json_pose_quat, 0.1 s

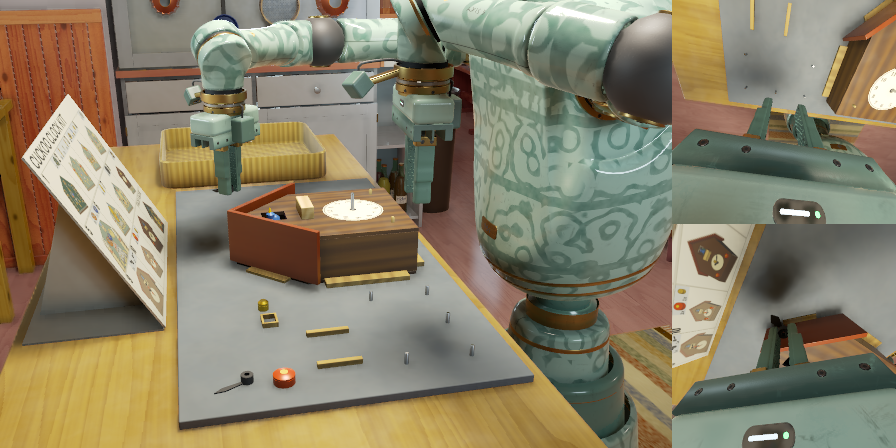R 580 -57 123, 0 0 -100, -70 -71 0, 12. L 366 235 197, 1 0 -100, -7 -100 0, 33. Base. Camera 641 1027 475, -20 -91 -36, -98 21 -1
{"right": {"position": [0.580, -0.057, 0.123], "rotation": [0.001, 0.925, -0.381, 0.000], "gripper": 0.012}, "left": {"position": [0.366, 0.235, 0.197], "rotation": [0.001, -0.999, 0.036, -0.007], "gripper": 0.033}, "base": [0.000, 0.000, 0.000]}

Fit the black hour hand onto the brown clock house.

{"right": {"position": [0.558, -0.050, 0.131], "rotation": [-0.001, 0.954, -0.300, -0.001], "gripper": 0.000}, "left": {"position": [0.366, 0.235, 0.198]}}
